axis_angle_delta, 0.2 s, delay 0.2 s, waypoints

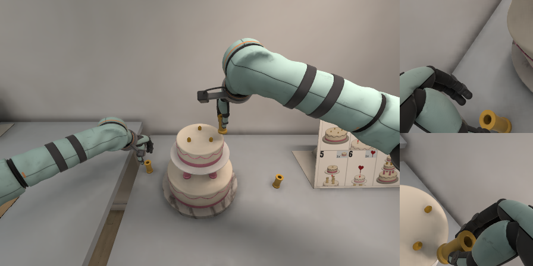R 617 -60 283, 0 -1 -100, 100 8 0, 13, tips 12 24 105, 17 50 106, 3 47 105. L 680 198 84, 0 0 -100, -97 25 0, 44, tips 13 -11 105, 17 -67 106, 4 -68 105. Base. Head 0 25. Camera 212 1 566, 78 0 -63, 0 -100 0

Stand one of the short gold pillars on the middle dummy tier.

right position: -0.8 2.7 0.3; rotation: 0.15 0.03 -0.99 2.1; gripper: 0.0; thumb: 0.2 1.5 -0.4; index: 0.0 -1.1 -0.4; middle: 0.0 -0.4 -0.2
left position: -0.1 0.0 -0.1; gripper: 4.4; thumb: 0.0 0.0 0.0; index: 0.0 0.0 0.0; middle: 0.0 0.1 0.0
base: 0.0 0.0 0.0
head: 0.2 0.1
